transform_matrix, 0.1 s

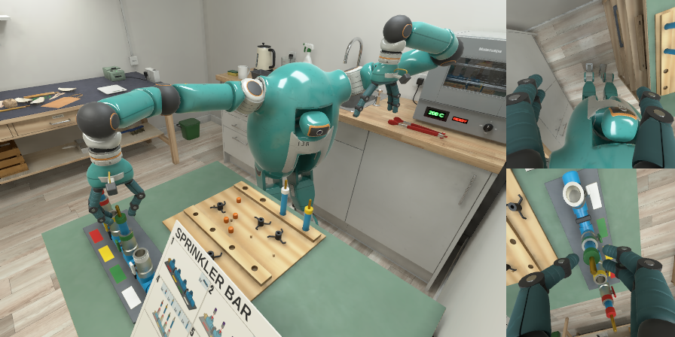R 402 -698 192, 2 -6 -100, 14 -99 6, 32, tips 0 -25 145, 12 24 147, -12 24 147. L 325 97 330, 0 0 -100, 0 -100 0, 126, tips 0 75 145, 12 -74 147, -12 -74 147. Base. Camera 971 -583 635, -79 31 -53, 36 93 2
right matrix: 0.990 0.140 0.020 0.402 0.141 -0.988 -0.057 -0.698 0.012 0.059 -0.998 0.192; gripper: 0.032; thumb: 0.000 -0.025 0.145; index: 0.012 0.024 0.147; middle: -0.012 0.024 0.147
left matrix: 1.000 0.001 -0.001 0.325 0.001 -1.000 -0.002 0.097 -0.001 0.002 -1.000 0.330; gripper: 0.126; thumb: 0.000 0.075 0.145; index: 0.012 -0.074 0.147; middle: -0.012 -0.074 0.147
base: 0.000 0.000 0.000

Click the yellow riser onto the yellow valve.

right matrix: 0.990 0.139 0.020 0.402 0.140 -0.988 -0.058 -0.687 0.012 0.060 -0.998 0.227; gripper: 0.034; index: 0.012 0.025 0.147; middle: -0.012 0.025 0.147
left matrix: 1.000 0.001 -0.002 0.325 0.001 -1.000 -0.002 0.097 -0.002 0.002 -1.000 0.330
